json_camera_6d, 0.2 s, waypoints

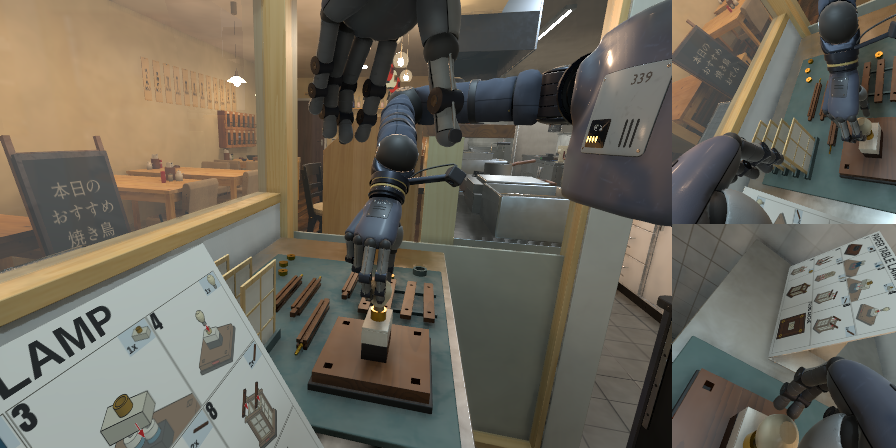R 71 97 551, -2 97 26, -40 23 -89, 46, tips 15 16 125, 23 77 125, 6 78 126, -10 41 66, -22 39 59. L 46 -76 278, -2 97 24, 45 23 -86, 96, tips 15 12 123, 21 -106 124, 4 -106 125, -13 -107 122, -28 -104 102. Base. Camera 380, 2 -97 -24
{"right": {"position": [0.071, 0.097, 0.551], "rotation": [0.915, 0.123, -0.384, -0.402, 0.225, -0.887], "gripper": 0.046, "thumb": [0.015, 0.016, 0.125], "index": [0.023, 0.077, 0.125], "middle": [0.006, 0.078, 0.126], "ring": [-0.010, 0.041, 0.066], "little": [-0.022, 0.039, 0.059]}, "left": {"position": [0.046, -0.076, 0.278], "rotation": [0.890, -0.091, 0.446, 0.455, 0.228, -0.861], "gripper": 0.096, "thumb": [0.015, 0.012, 0.123], "index": [0.021, -0.106, 0.124], "middle": [0.004, -0.106, 0.125], "ring": [-0.013, -0.107, 0.122], "little": [-0.028, -0.104, 0.102]}, "base": [0.000, 0.000, 0.000]}

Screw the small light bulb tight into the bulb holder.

{"right": {"position": [0.070, 0.096, 0.551], "rotation": [0.987, 0.058, -0.150, -0.160, 0.239, -0.958], "gripper": 0.046, "thumb": [0.015, 0.017, 0.125], "index": [0.023, 0.077, 0.125], "middle": [0.006, 0.078, 0.126], "ring": [-0.010, 0.041, 0.065], "little": [-0.021, 0.039, 0.059]}, "left": {"position": [0.046, -0.076, 0.278], "rotation": [0.890, -0.090, 0.446, 0.455, 0.227, -0.861], "gripper": 0.096, "thumb": [0.015, 0.012, 0.123], "index": [0.021, -0.106, 0.124], "middle": [0.004, -0.106, 0.125], "ring": [-0.013, -0.107, 0.122], "little": [-0.028, -0.104, 0.102]}, "base": [0.000, 0.000, 0.000]}
